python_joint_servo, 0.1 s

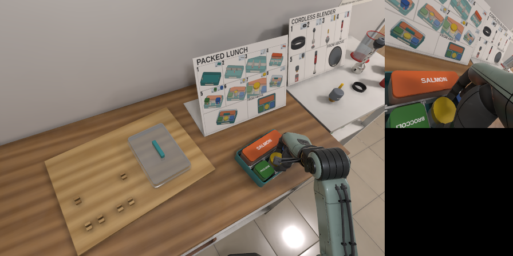R joints -9 -8 134 -15 -89 19, 493 27 938, 5 -1 -100, 96 -26 5, 32, tips 19 20 148, 21 89 150, 8 54 76, -13 51 68. Torso joints 685. Camera 142 408 1605, 58 -10 -80, -7 -99 8
arm.servo_j([-0.152, -0.134, 2.335, -0.260, -1.551, 0.339])
arm.gripper.move(0.032)
arm.move_thumb(0.019, 0.020, 0.148)
arm.move_index(0.021, 0.089, 0.150)
arm.move_middle(0.008, 0.054, 0.076)
arm.move_ring(-0.013, 0.051, 0.068)
torso.move(0.685)

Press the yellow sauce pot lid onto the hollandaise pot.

arm.servo_j([-0.152, -0.133, 2.336, -0.260, -1.552, 0.339])
arm.gripper.move(0.033)
